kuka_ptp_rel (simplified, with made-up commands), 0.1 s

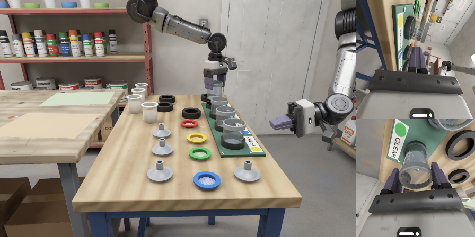R joints -36 25 -68 105 -26 -71 38, -105 -71 970, 0 0 -100, 63 -78 -1, 66. L joints -2 22 -47 66 122 -52 -40, 237 54 932, 0 -97 -25, 0 -25 97, 0. Torso joints 709. Base. Camera 870 -251 1210, -93 2 -37, 2 100 0

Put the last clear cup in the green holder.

R: PTP_REL {A1 0.33, A2 -0.48, A3 0.17, A4 -1.56, A5 -0.12, A6 0.86, A7 0.28}
R: GRIP(61.1)
L: GRIP(0.3)
